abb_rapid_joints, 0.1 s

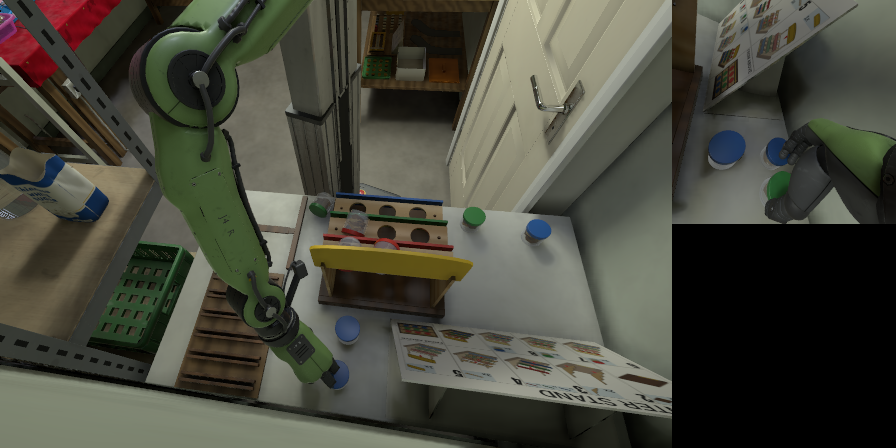R joints -61 75 69 11 92, 172 -636 86, -15 4 -99, 93 -34 -16, 56, tips 15 11 124, 24 82 125, 6 82 125, -10 40 66. Torso joints 861. Base. Camera 292 -698 741, -27 45 -85, 90 43 -6
MoveAbsJ [-60.8,74.5,69.0,10.5,91.6], vmax, fine, tool0;
g_MoveTo 55.8;
Set_thumb [15.1,11.2,124.3];
Set_index [23.6,81.9,125.3];
Set_middle [6.0,82.1,125.4];
Set_ring [-9.9,40.3,65.9];
Set_torso [861.2];
Set_base [0.0,0.0,0.0];

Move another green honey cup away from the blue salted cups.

MoveAbsJ [-60.7,74.1,70.7,2.7,97.6], vmax, fine, tool0;
g_MoveTo 56.1;
Set_thumb [15.2,11.2,124.3];
Set_index [23.6,81.6,125.3];
Set_middle [6.0,82.1,125.7];
Set_base [0.1,0.0,0.0];
